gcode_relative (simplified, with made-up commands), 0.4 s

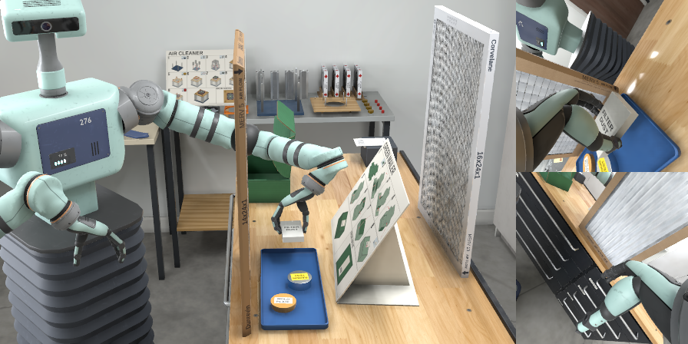R 342 -124 1120, 0 0 -100, 53 85 0, 80, tips 13 -7 104, 18 85 105, 3 86 106. L 455 373 1040, 18 -21 -96, 69 73 -3, 50, tips 13 -7 104, 18 -69 105, 3 -70 105. Base. Camera 1443 -716 1821, -66 65 -39, 71 71 -2

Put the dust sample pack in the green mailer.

T1 G91 G1 X-0.8 Y1.2 Z0.4 A0.0 B0.0 C0.0 S79.9
T2 G91 G1 X-75.1 Y29.0 Z32.6 A0.4 B0.1 C16.9 S34.5
